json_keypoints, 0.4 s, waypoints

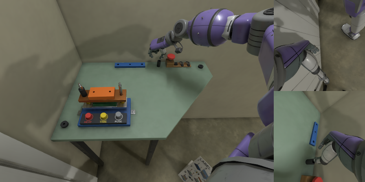R 579 -496 884, 21 -27 -94, 79 61 0, 21, tips 15 22 124, 15 72 125, 6 44 74, -10 40 66. L -34 331 404, -62 17 -76, -78 -7 62, 96, tips 15 12 123, 21 -106 124, 4 -106 125, -13 -107 122. Base. Head -36 50. Camera 149 -45 1308, 52 -38 -77, -59 -81 0
{"right": {"points": [554.2, -463.8, 997.3, 563.0, -508.1, 884.3, 595.5, -483.2, 884.5], "thumb": [15.1, 22.0, 124.2], "index": [15.4, 72.1, 125.3], "middle": [6.4, 43.8, 74.4], "ring": [-9.9, 40.0, 66.1]}, "left": {"points": [40.1, 310.1, 495.3, -79.7, 326.9, 439.4, 11.0, 335.0, 367.6], "thumb": [15.1, 12.0, 123.1], "index": [21.1, -105.7, 124.2], "middle": [4.0, -106.3, 125.3], "ring": [-12.5, -106.9, 121.6]}, "base": [0.0, 0.0, 0.000], "head": [-0.628, 0.872]}

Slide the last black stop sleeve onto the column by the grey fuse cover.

{"right": {"points": [553.9, -495.2, 984.5, 567.0, -542.9, 873.3, 598.7, -516.2, 873.3], "thumb": [15.3, 21.7, 124.2], "index": [15.2, 72.4, 125.3], "middle": [6.4, 43.8, 74.5], "ring": [-9.9, 40.0, 66.2]}, "left": {"points": [40.4, 309.4, 495.1, -79.4, 326.7, 439.4, 11.2, 334.8, 367.6]}, "base": [-0.1, -0.1, 0.000], "head": [-0.626, 0.872]}
